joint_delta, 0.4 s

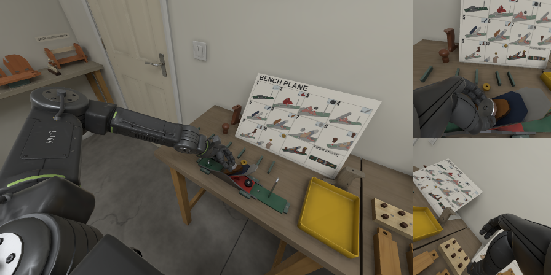R joints 133 116 -120 129 76 -46 7, 432 -398 1042, 41 9 -91, 89 19 42, 52, tips 11 7 104, 18 72 105, 3 72 105, -8 31 50, -17 32 45. L joints 101 60 -123 120 57 -26 106, 485 133 916, -9 -70 -71, -96 -13 25, 28, tips 15 -19 104, 19 -61 105, 5 -58 105, -8 -34 48, -18 -34 44. Torso joints 701. Base. Camera 127 40 1378, 65 35 -67, 47 -88 0

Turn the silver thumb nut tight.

R500500500500500500499499t500500500r500500500l501500500 L502496502499513487504485t496474491i499516496m500510495r499498499l500499499 B500500500
